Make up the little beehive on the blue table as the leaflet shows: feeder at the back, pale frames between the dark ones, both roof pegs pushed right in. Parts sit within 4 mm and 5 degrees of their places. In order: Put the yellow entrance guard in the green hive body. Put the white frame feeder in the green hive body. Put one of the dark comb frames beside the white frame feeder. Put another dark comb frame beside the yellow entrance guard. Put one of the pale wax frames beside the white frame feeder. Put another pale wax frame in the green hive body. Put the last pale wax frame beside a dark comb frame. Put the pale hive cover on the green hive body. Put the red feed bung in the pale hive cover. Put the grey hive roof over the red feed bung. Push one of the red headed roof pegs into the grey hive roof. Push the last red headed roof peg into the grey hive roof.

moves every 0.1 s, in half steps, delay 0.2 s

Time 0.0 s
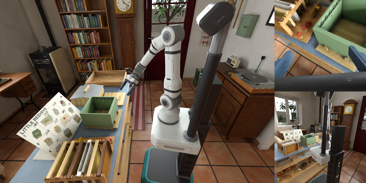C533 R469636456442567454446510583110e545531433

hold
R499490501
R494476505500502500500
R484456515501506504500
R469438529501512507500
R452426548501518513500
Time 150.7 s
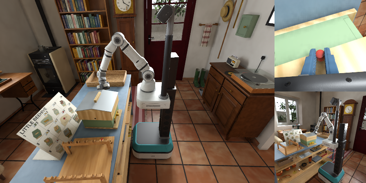C533 R419675492517576437596474494015e459552528

hold
R501500499
hold
hold
R501500499500500500511
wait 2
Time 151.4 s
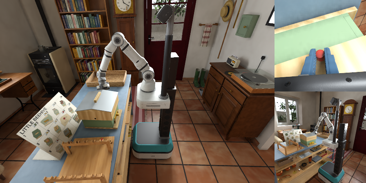C533 R419675491517576437596474494015e459552528

hold
R500500506
R500500514
R501502524
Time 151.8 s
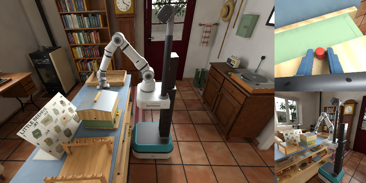C533 R419675491517576437596474494026e459552528

R502502528
R504502524
hold
hold
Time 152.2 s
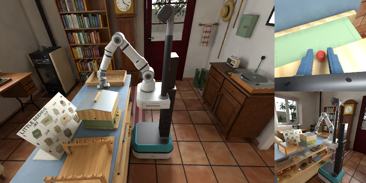C533 R419675496517576437596474494026e459552531

hold
R500500500500500500474
hold
hold
hold
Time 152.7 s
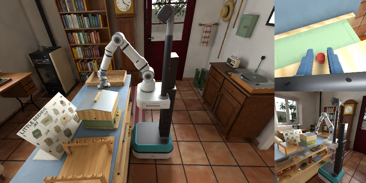C533 R420675497517576437596474494026e459552531

hold
hold
hold
hold
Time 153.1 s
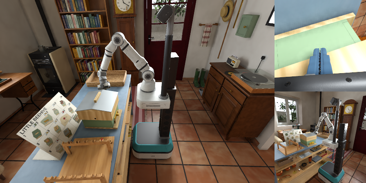C533 R420675497517576437596474494000e459552531

hold
R497500497
R499498496
R499498496
R500500497
R500500497
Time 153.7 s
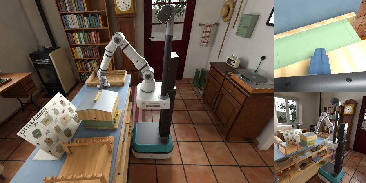C533 R419675496517576437596474494000e459552530

hold
hold
R500500497
hold
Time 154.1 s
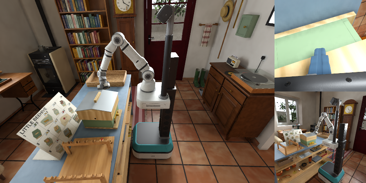C533 R419675496517576437596474494000e459552530

hold
R500500500
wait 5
R502498520500500500540
R504494543500500500540
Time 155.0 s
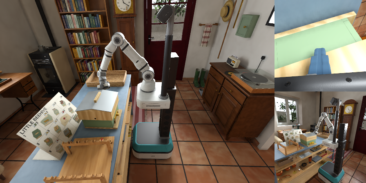C533 R419675495517576437596474494000e459552530

R509480565503496500540
R513460573508490500540
R515424557518480499500
R517392533525472501500
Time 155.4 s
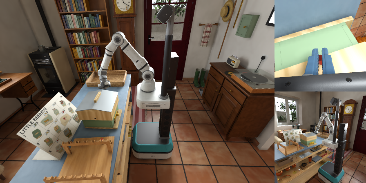C533 R420673505518577438596474495016e462550535

R520372503530466502500
R520368481530462502500
R518372464531462504500
R516376452534460507500
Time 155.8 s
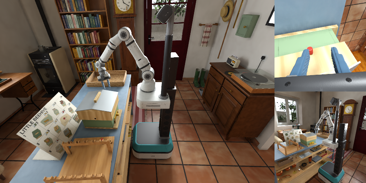C533 R424652510526586456596475509042e480539529

R516380441534460509500
R513384432534458512500
R512394423534456515500
R510404414535452519500
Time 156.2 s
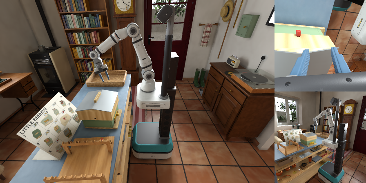C533 R427627500530594484593476529042e494534522

R510418403533450524500
R509432393533448526500
R506456384532448531500
R504478378529448533500
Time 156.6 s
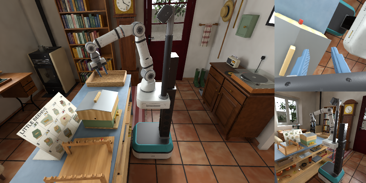C533 R429609483515598515582479553042e500534515

R502502374523448536500
R501522373520448539500
R499544374516450537500
R499560377513452537500
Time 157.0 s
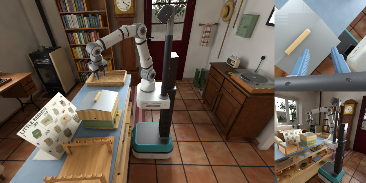C533 R429605458483593534563484576042e501535504

R498576384509456536500
R500584390505460534500
R500594395502462531500
R500600401501464530500
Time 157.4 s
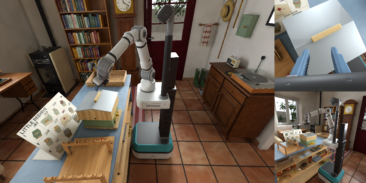C533 R429620432447579530537490592042e501540490

R500608409498468527500
R501612414496470525500
R500616418497472523500
R501618425497474523500
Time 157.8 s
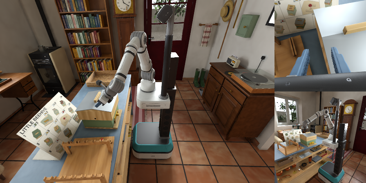C533 R429640412427567516517495598042e500548475

R501624434495476518500
R500626442495480515500
R500622456497484511500
R499614470497488508500
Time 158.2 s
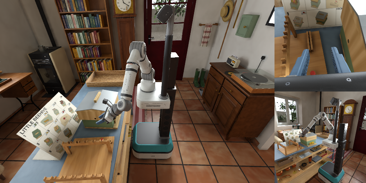C533 R430660399418558503502498600042e498562458

R499590487
R497566497
R499534501
hold
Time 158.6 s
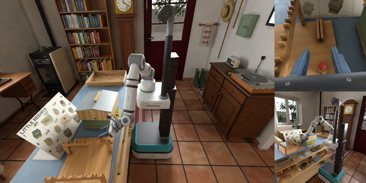C533 R430682394416554497496499600042e496575448

hold
R499500501
hold
hold
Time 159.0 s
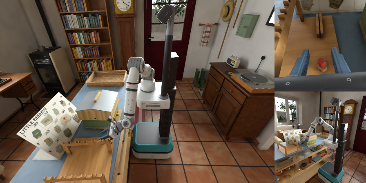C533 R430683394416554497496500600042e495576447

R499512501
R499526501499500501500
R497536500
R499536499
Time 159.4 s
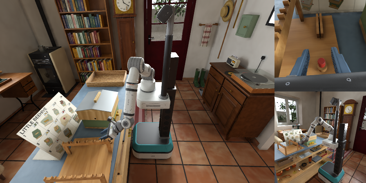C533 R430685394416554497496500600042e495578446

R500534500
R500530500
R500518500
hold
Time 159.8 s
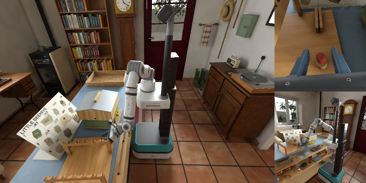C533 R430692394415553496496500600042e494583443

hold
R501500501500500500460
R500500500500500500460
R500500500500500500460
R499500501500500500460
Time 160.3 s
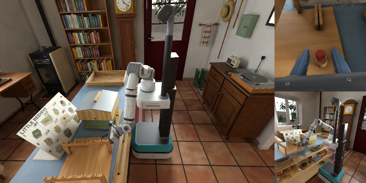C533 R430694394415553496496500600042e494584443

hold
hold
hold
hold
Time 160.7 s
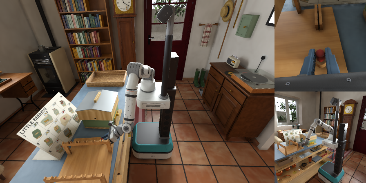C533 R429694394415553496496500600017e494584443

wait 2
R501484499
R500468500
R499452501504498499500
R496448504511496495500
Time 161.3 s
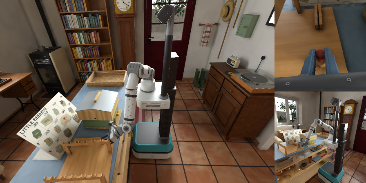C533 R429692394415553496496500600016e494581444

R491456505524494488500
R486470511536490483500
R481480515544488480500
R480484516550486477500
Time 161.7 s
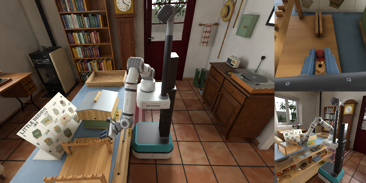C533 R428683395418558500492489599016e494575449

R477486519556484478500
R475488520559484478500
R475488523563484479500
R477486525564482481500
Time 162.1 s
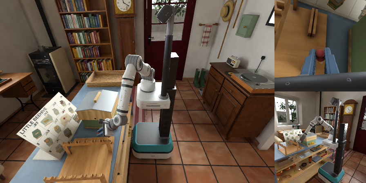C533 R424680398427567514478458588016e490574450

R475486526566482482500
R472486529566482485500
R471486530565482488500
R472486532564482489500
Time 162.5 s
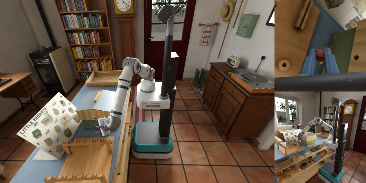C533 R419677403433565535462429559016e486581448

R475486535563484491500
R476488536557486493500
R483490538541490497500
R490494537524494499500
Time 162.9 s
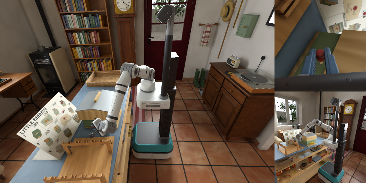C533 R413674410432551553451415519016e483588445

R495496524511496500500
R498498510
hold
hold
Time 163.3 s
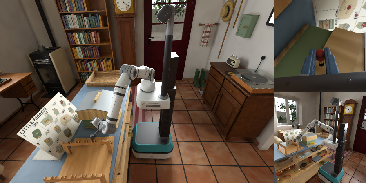C533 R411673416430542557450413503016e482588445

hold
R501502504
R500504508
R498502513499500499500
R500500514
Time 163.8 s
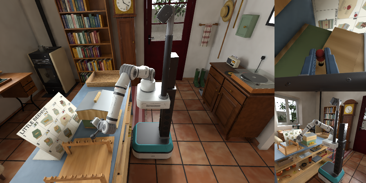C533 R412674416430542557450413503016e482587445

R501500513
R502500511
R502500511
R501500513
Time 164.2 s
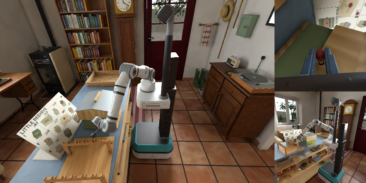C533 R412674419430543557450414503016e482585447

R501498513
R501498513
R501500513
R500500514
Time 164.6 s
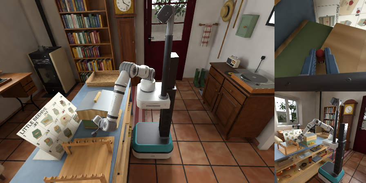C533 R412674421430543557450414503016e482584448

R500500511
R500500508
hold
hold
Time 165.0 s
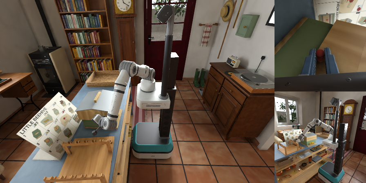C533 R412674423430543557450414503016e482582448

R500500500500500500510
hold
hold
hold
hold
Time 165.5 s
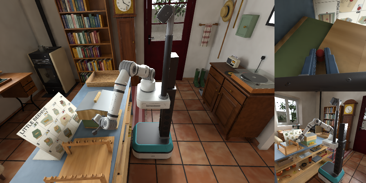C533 R412674424430543557450414503024e482582448

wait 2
R500500492
R501500480
R499500473
R499500473
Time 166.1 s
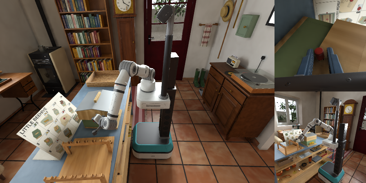C533 R412674423430543557450414504026e482583448

R501502483
hold
hold
R500498500500500500474
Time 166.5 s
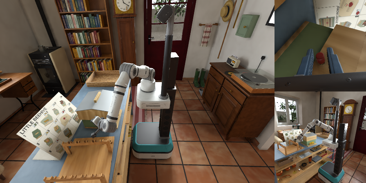C533 R412674418430543557450414503026e482586446

hold
hold
hold
hold
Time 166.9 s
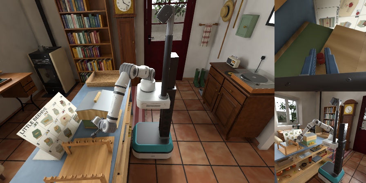C533 R412674418430543557450414503002e482586446

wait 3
R499500501
R498500504
R500500506
hold
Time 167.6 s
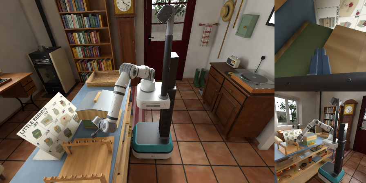C533 R412674418430543557450414503000e482586446

R500500503
R500500503
hold
hold
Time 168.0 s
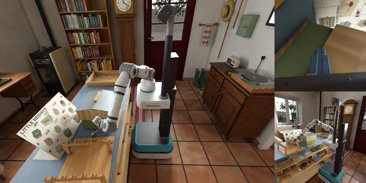C533 R412674419430543557450414503000e482585447

R500500503
hold
R501500504
R500498500
hold
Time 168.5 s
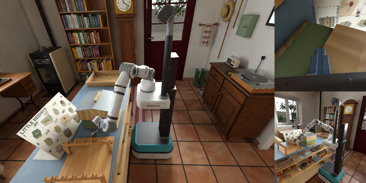C533 R412674419430543557450414503000e482585447

hold
hold
hold
hold
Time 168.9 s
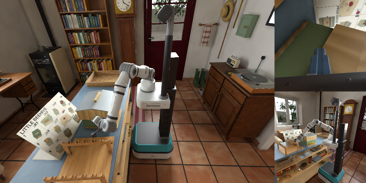C533 R412674419430543557450414503000e482585447

hold
hold
hold
R499500482500500500540
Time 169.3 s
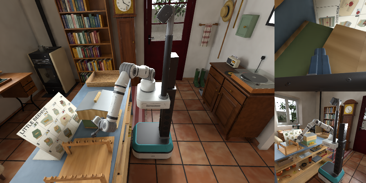C533 R412674419430543557450414503000e482585447

R500494462500500500540
R509468451500500500540
R520436457500500500540
R530404474500500500540
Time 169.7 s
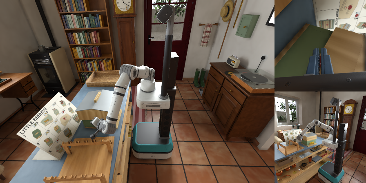C533 R412672413430543557449414503012e483588445

R537396490500500500540
R531408501500500500540
R521436505500500500540
R510468505500500500532
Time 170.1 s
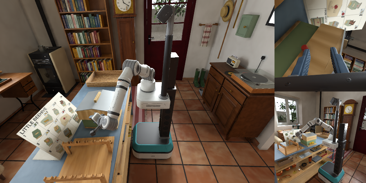C533 R418653410430543557449414503048e488577449

hold
hold
R500500500
hold
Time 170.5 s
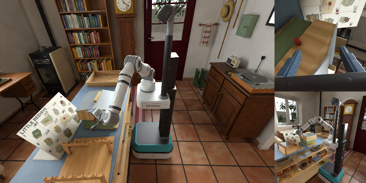C533 R420649410430543557449414503080e490575450

hold
hold
hold
hold
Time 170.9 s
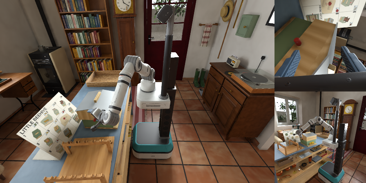C533 R420649410430543557449414503080e490575450

hold
hold
hold
